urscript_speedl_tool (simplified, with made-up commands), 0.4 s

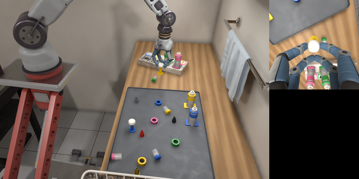R 144 594 1022, 0 100 0, -85 0 52, 25, tips 19 -21 146, 18 20 146, -18 6 146, -18 -5 146. Base. Camera 739, -1 60 80, 100 1 0

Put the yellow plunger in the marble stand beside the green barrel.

speedl(in_tool([-0.237, 0.147, -0.022, 0.00, 0.00, -1.07]), a=5)
rq_move(233)
set_thumb([0.000, 0.000, 0.000])
set_index([0.000, 0.000, 0.000])
set_middle([0.000, 0.000, 0.000])
set_ring([0.000, 0.000, 0.000])
set_base([0.000, 0.000, 0.000])
